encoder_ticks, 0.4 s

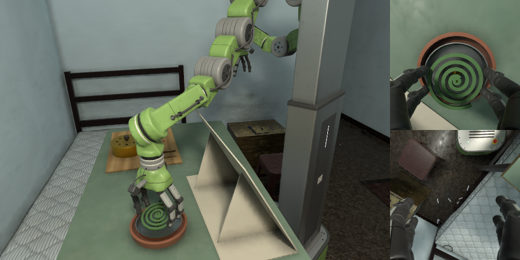R joints 9 -29 79 64 118 150 19, 439 -252 235, 0 0 -100, 0 100 0, 126, tips 18 -74 147, 18 74 147, -18 74 147, -18 -74 147. L joints 100 37 3 42 149 99 -116, -10 726 59, 0 -1 -100, 97 25 0, 87, tips 18 53 147, 18 -50 146, -18 -51 146, -18 51 146. Torso joints 799. Base. Camera -524 1078 554, 66 -65 -39, -71 -70 -3
2149,1716,2945,2777,3389,3760,2264,126,18,-74,147,18,74,147,-18,74,147,-18,-74,147,3183,2475,2082,2526,3748,3180,733,87,18,53,147,18,-50,146,-18,-51,146,-18,51,146,799,0,0,2048

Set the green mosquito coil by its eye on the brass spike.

2149,1715,2949,2774,3387,3763,2261,126,18,-74,147,18,74,147,-18,74,147,-18,-74,147,3119,2405,2151,2613,3693,3297,710,99,18,59,147,18,-57,146,-18,-59,146,-18,57,146,797,0,0,2048
